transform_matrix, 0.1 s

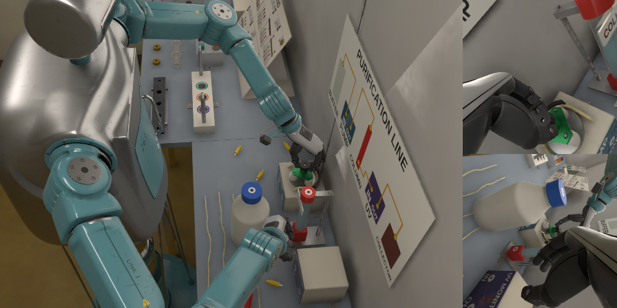R 430 -202 179, 47 -4 -88, 8 100 0, 36, tips 15 21 125, 21 72 126, 4 71 125. L 526 68 142, 1 0 -100, -93 36 0, 20, tips 20 -30 124, 21 -66 125, 3 -63 125. Base. Camera 252 -710 1146, 6 64 -77, 100 -8 1
right matrix: -0.881 0.084 0.466 0.430 0.074 0.996 -0.039 -0.202 -0.468 0.000 -0.884 0.179; gripper: 0.036; thumb: 0.015 0.021 0.125; index: 0.021 0.072 0.126; middle: 0.004 0.071 0.125
left matrix: -0.364 -0.931 0.005 0.526 -0.931 0.364 0.004 0.068 -0.005 -0.004 -1.000 0.142; gripper: 0.020; thumb: 0.020 -0.030 0.124; index: 0.021 -0.066 0.125; middle: 0.003 -0.063 0.125
base: 0.000 0.000 0.000

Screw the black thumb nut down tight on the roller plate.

right matrix: -0.881 0.084 0.466 0.430 0.075 0.996 -0.039 -0.202 -0.468 0.001 -0.884 0.179; middle: 0.004 0.072 0.125
left matrix: -0.401 -0.916 0.004 0.526 -0.916 0.401 -0.004 0.067 0.002 -0.005 -1.000 0.143; gripper: 0.005; thumb: 0.010 -0.052 0.116; index: 0.021 -0.049 0.120; middle: 0.004 -0.057 0.122
